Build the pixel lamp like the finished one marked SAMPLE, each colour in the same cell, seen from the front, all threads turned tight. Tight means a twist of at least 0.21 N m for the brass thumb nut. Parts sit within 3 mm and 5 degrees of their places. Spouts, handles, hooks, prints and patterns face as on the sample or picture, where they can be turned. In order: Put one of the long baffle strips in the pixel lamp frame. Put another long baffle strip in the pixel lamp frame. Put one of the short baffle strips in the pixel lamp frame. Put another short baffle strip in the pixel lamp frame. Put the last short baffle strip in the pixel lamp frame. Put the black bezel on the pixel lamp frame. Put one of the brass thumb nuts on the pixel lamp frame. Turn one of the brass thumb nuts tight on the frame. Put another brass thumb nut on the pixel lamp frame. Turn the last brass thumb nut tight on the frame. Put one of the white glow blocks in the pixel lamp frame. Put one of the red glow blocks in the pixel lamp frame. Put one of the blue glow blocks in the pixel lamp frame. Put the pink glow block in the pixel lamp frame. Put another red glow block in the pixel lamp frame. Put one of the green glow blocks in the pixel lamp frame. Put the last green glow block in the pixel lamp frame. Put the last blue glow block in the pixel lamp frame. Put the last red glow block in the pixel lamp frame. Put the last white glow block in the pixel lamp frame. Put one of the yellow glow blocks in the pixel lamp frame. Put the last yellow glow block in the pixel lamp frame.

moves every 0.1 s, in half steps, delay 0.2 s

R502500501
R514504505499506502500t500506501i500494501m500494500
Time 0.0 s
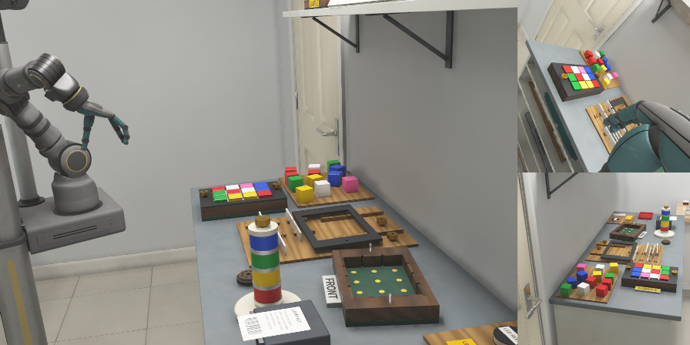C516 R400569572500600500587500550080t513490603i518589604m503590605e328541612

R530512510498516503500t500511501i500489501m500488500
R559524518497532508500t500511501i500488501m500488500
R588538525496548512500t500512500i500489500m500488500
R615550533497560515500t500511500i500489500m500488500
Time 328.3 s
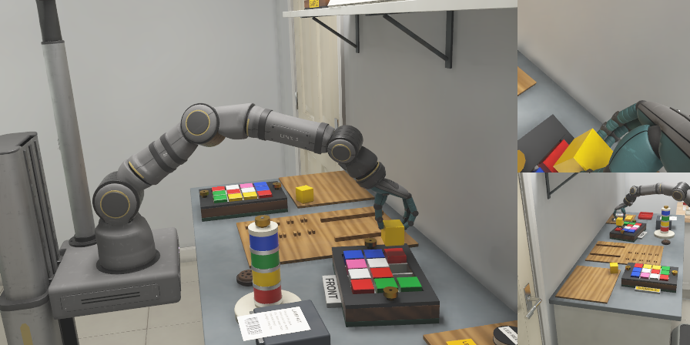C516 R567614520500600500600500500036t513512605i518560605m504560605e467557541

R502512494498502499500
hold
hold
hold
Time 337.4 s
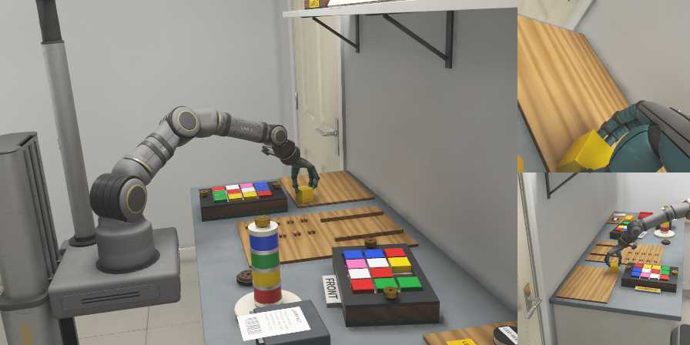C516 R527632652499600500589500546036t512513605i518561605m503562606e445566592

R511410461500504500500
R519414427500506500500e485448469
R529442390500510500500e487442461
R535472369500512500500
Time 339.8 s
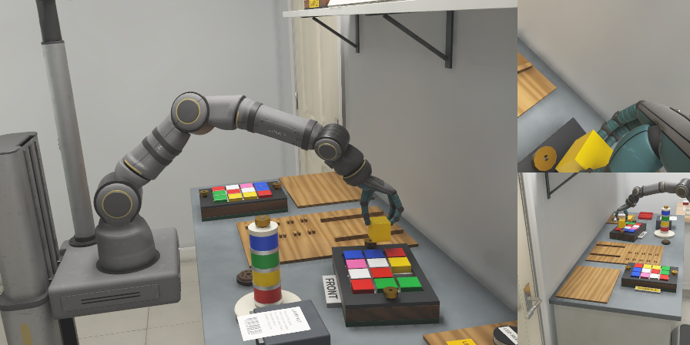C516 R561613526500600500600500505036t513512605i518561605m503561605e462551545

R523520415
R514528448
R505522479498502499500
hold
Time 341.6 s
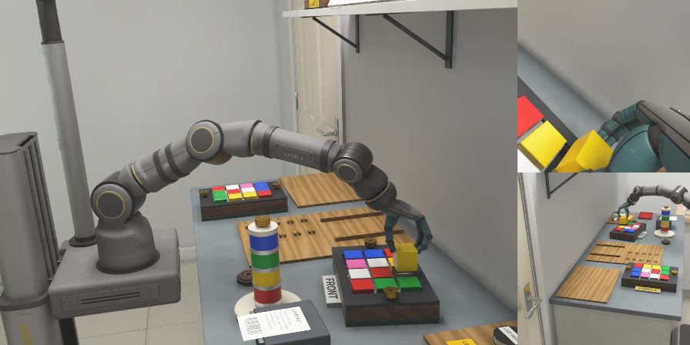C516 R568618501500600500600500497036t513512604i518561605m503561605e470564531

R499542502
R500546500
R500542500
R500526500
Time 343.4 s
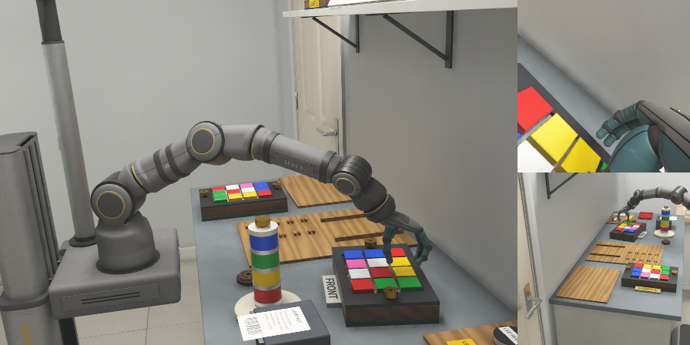C516 R567623502500600501600500496046t513508604i518566606m503566605e470564532

R398444500500488500500
R390454501499486502500
R387460501500486503500
R387462501500486503500
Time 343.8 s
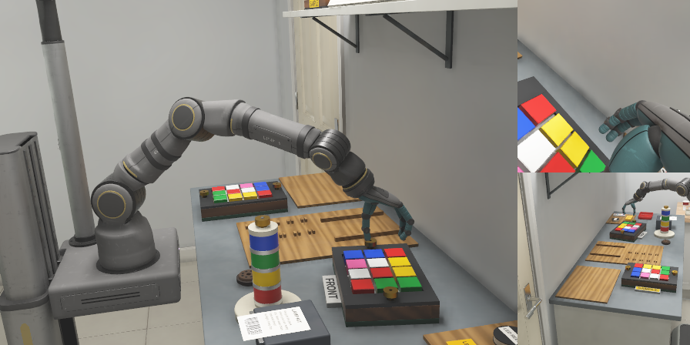C516 R555609501501600501600499502056t512505604i518574605m503573605e460549534

R387464501500486503500
R393464500499486502500
R410470501499488502500
R434478499
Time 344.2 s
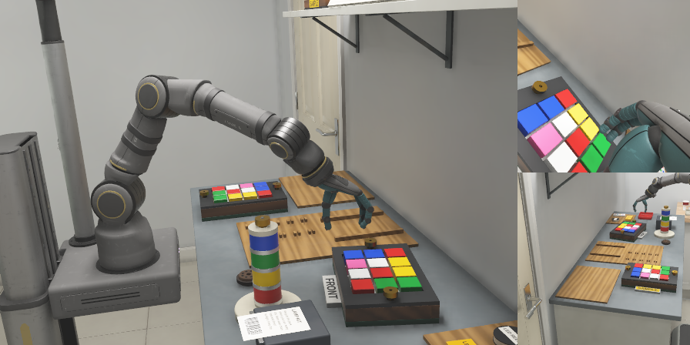C516 R535602502501600501600499510056t512505604i518574605m503573605e444537536

R463488500500496503500
hold
hold
hold
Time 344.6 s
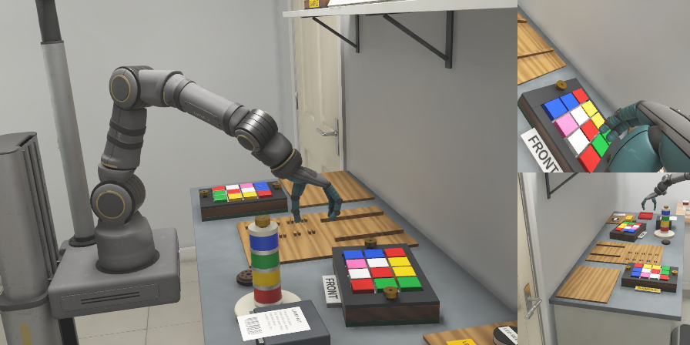C516 R521598502501600500599499515056t512505604i518574605m503573605e432532536

hold
R501500498
hold
hold
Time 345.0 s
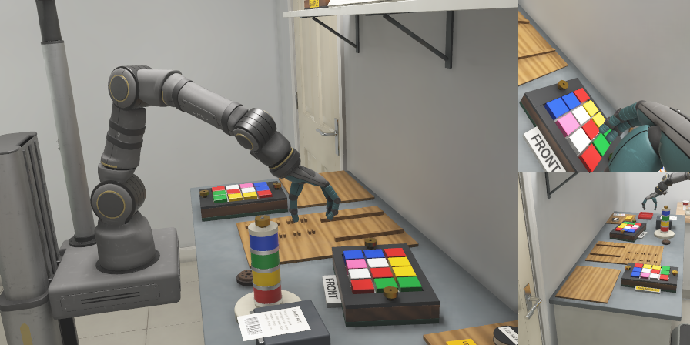C516 R521598502500600500599500516056t512505604i518574605m503573605e432532536

hold
hold
hold
hold
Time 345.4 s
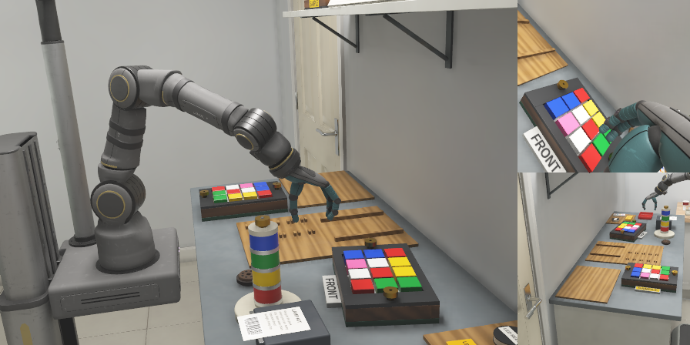C516 R521598502500600500599500516056t512505604i518574605m503573605e432532536

hold
hold
hold
hold
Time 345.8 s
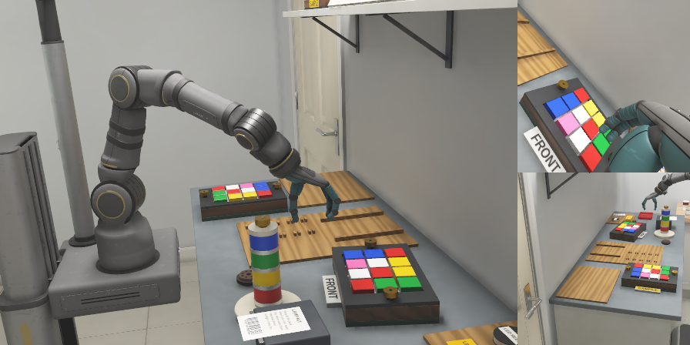C516 R521598502500600500599500516056t512505604i518574605m503573605e432532536

done
